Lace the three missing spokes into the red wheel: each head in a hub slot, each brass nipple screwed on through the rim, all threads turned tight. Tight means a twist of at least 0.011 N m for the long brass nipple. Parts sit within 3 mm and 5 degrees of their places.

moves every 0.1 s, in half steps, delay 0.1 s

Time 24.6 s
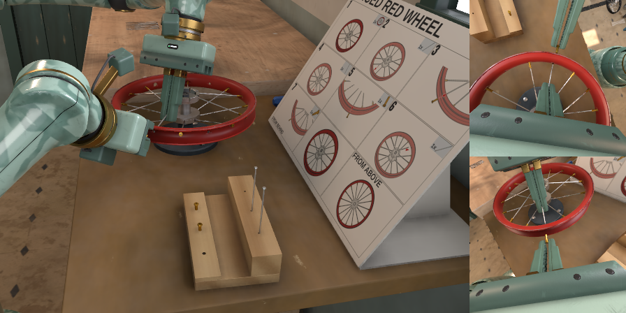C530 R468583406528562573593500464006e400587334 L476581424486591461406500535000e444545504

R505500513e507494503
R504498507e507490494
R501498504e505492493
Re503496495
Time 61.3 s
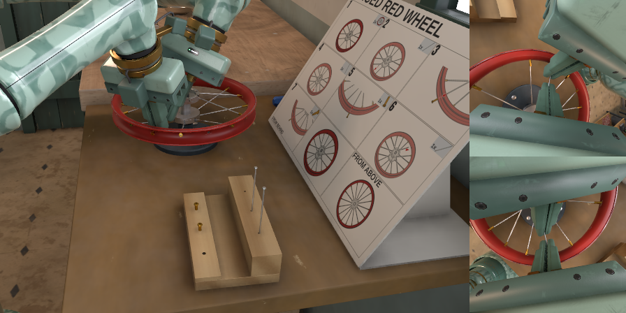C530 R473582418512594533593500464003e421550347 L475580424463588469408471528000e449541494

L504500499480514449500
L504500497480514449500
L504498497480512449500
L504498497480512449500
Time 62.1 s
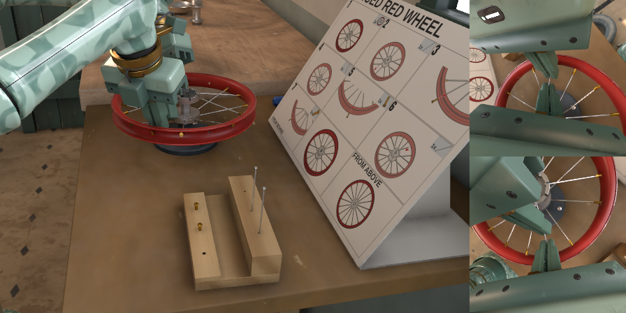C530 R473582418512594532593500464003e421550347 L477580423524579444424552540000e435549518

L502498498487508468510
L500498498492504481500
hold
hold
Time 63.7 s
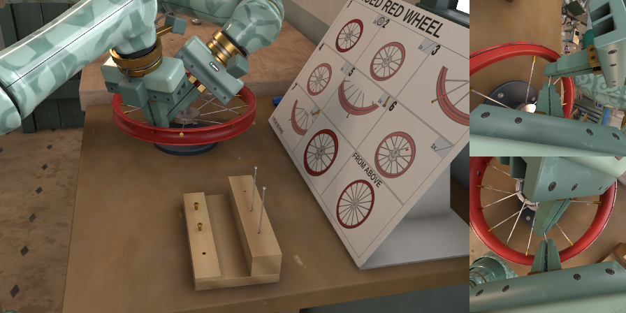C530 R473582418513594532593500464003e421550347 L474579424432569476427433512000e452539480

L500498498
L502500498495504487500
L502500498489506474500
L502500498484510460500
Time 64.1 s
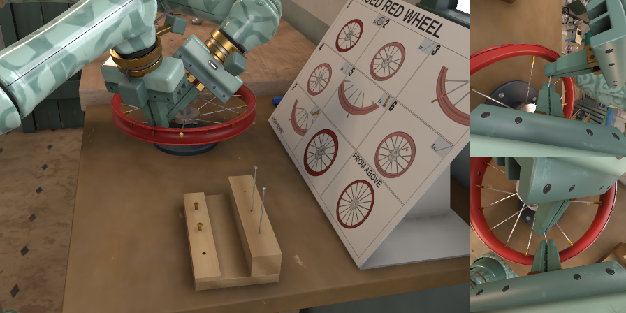C530 R473582418513594532593500464003e421550347 L474580424436573476423438514000e452539481

L504500497480512453500
L504500497480512449500
L504500497480512449500
L504498497480512449500
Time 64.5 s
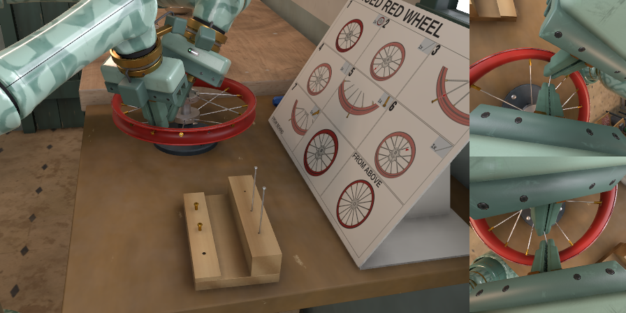C530 R473582418512594532593500464003e421550347 L475580424463588469408471527000e449541494

L504498497480514449500
L504498497480514449500
L503496495478512449500
L503496495478512449500
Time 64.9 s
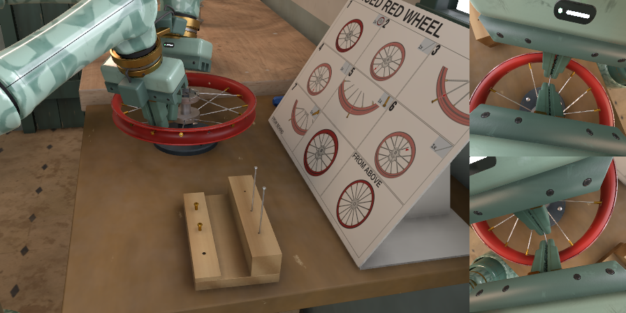C530 R473582418512594532593500464003e421550347 L476580424495591458408512538000e443545506

L501496496480512449500
L501496496480512449500
L501496496480512451500
L499496496481510459500
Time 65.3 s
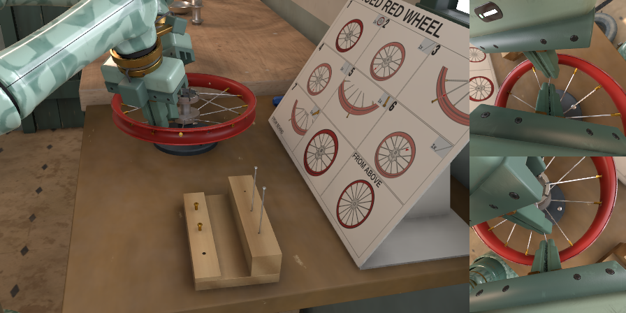C530 R473582418512594532593500464003e421550347 L477580423524579444424552540000e435550518

L499496496485508468510
L497496496493504483500
L498498498497502495500
hold
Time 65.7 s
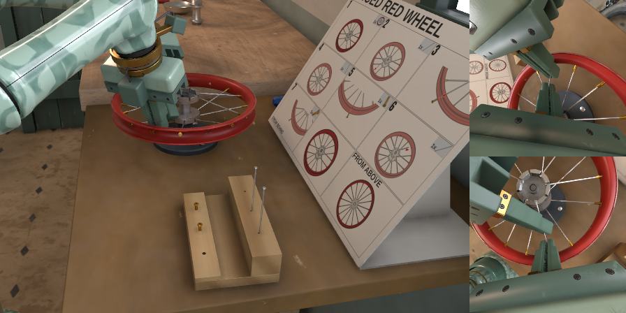C530 R473582418512594532593500464003e421550347 L477580423536568437439569539000e429553524

hold
hold
L500500500504498507500
L500504502515490536500
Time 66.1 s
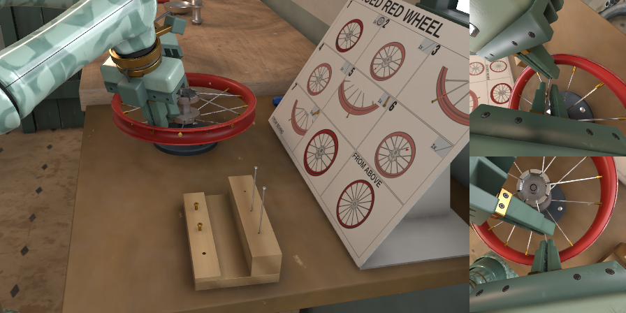C530 R473582418512594532593500464003e421550347 L477579423536568436438569539010e429553524

L496506503528484568500e558468441
L493506504537480591500
L491502504541476602500
L488496502544474605500
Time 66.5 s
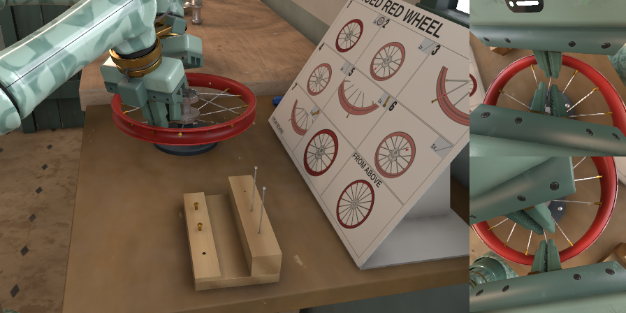C530 R473582418512594532593500464003e421550347 L476581424500589455410519538010e439547513

L486494503544476605500
L488494502537478594500
L492494502530480578490
L496494501519488545500
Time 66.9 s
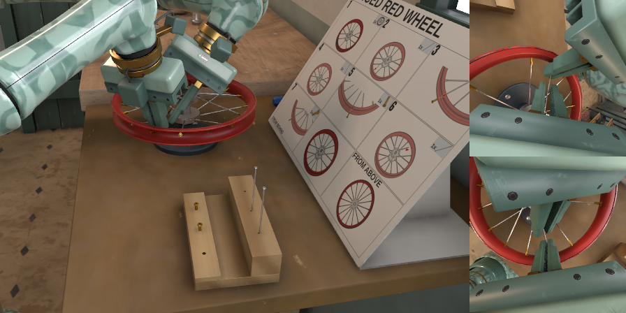C530 R473582418512594532593500464003e421550347 L474580424441577474419444518010e451540488

L498496498507496515500
hold
hold
L500498500495504487500
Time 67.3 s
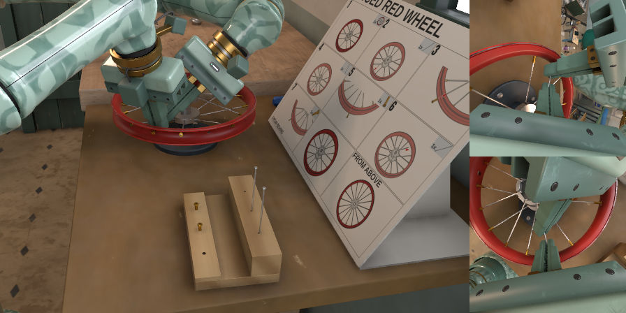C530 R473582418513594532593500464003e421550347 L474579424432569476427433512000e452538479

L502500500488506472500
L502500498484510460500
L504500497482512453500
L504500497480512449500
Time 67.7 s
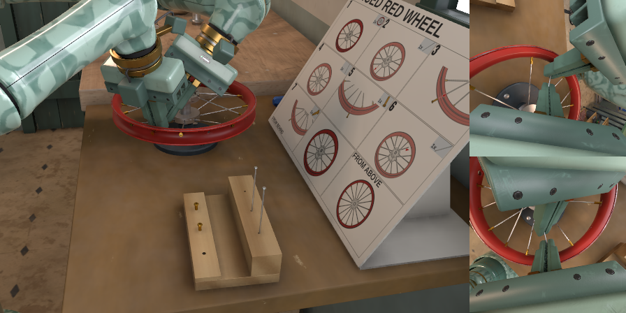C530 R473582418512594532593500464003e421550347 L474580424448581473415452521000e451539487

L504500497480512449500
L504498497480512449500
L504498497480514449500
L504498497480514449500
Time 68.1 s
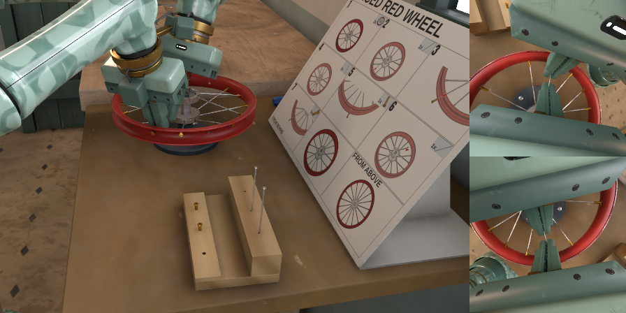C530 R473582418512594532593500464003e421550347 L475580424479591464406492533000e446542501

L504498497480512449500
L503496495480512449500
L501496496480512449500
L501496496478512449500
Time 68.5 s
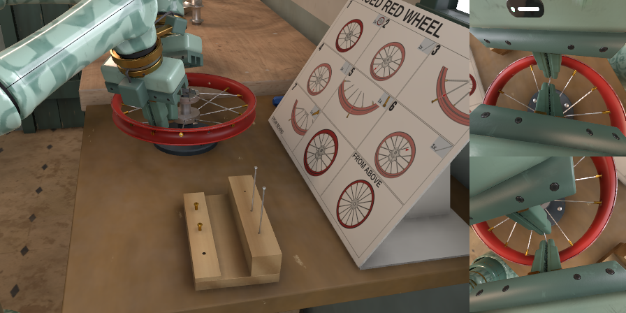C530 R473582418512594532593500464003e421550347 L477580424510587451414533540000e440546512

L501496496478512451500
L501496496483510458500
L499496496487508468510
L498496498492504481500
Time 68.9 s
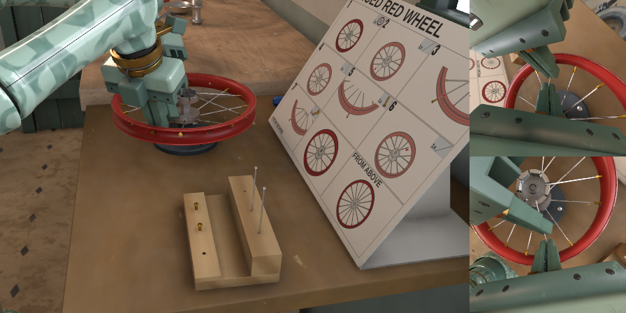C530 R473582418512594532593500464003e421550347 L477580423533571438435565539005e431551522

hold
hold
hold
hold
L500504500513492536500
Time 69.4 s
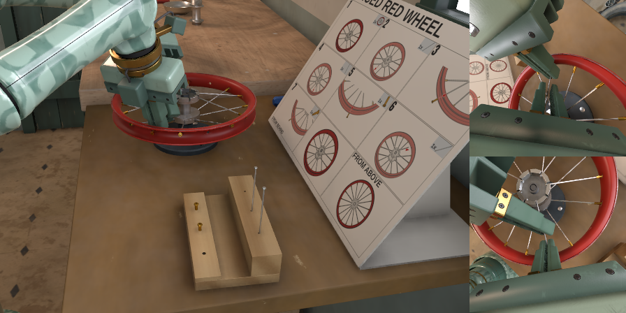C530 R473582418512594532593500464003e421550347 L477579423537568436439569538010e429552524

L496506503529484572500
L492504502539480592500
L489500504543478602500
L487496505544476605500
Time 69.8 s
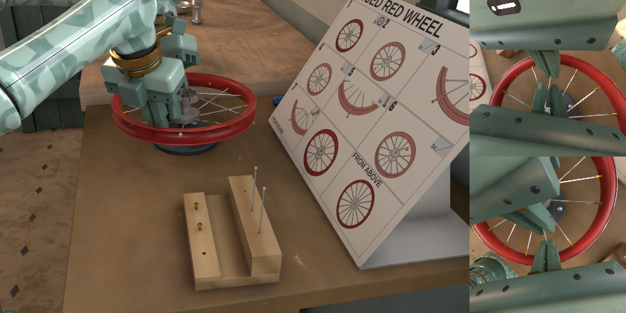C530 R473582418513594532593500464003e421550347 L477581424508587452413529539010e439548513

L486494503544474605500
L488494500538476596500
L492492500530482580490
L496492499517490545500
